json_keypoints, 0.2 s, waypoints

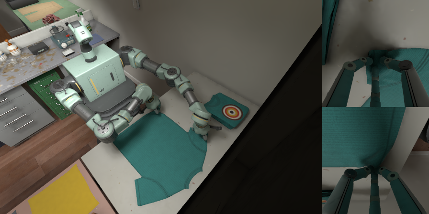R 362 170 35, 0 32 -95, -87 47 16, 0, tips 0 -11 146, 3 3 148, -6 1 149. L 673 240 20, 0 24 -97, 86 -49 -12, 19, tips 0 21 146, 13 -8 147, -14 -8 146. Base. Camera 896 -237 901, -48 39 -78, 69 73 -6
{"right": {"points": [361.4, 131.3, 148.2, 370.2, 165.5, 33.0, 352.9, 174.9, 36.3], "thumb": [0.0, -11.5, 146.3], "index": [3.5, 3.3, 148.4], "middle": [-5.6, 0.8, 148.7]}, "left": {"points": [672.8, 210.8, 136.2, 689.9, 230.1, 17.3, 656.0, 249.2, 22.0], "thumb": [0.0, 21.1, 146.4], "index": [13.5, -8.1, 146.6], "middle": [-13.8, -7.9, 146.3]}, "base": [0.0, 0.0, 0.000]}

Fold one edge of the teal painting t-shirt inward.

{"right": {"points": [361.1, 131.3, 148.3, 392.0, 153.4, 29.1, 330.7, 186.9, 40.5], "thumb": [0.0, 18.5, 124.6], "index": [-35.6, -20.4, 106.0], "middle": [35.8, -20.6, 105.4]}, "left": {"points": [672.1, 210.8, 145.0, 694.5, 226.8, 25.4, 650.2, 252.3, 31.6], "thumb": [0.0, 26.4, 146.8], "index": [22.6, -13.1, 146.7], "middle": [-22.4, -12.9, 146.3]}}
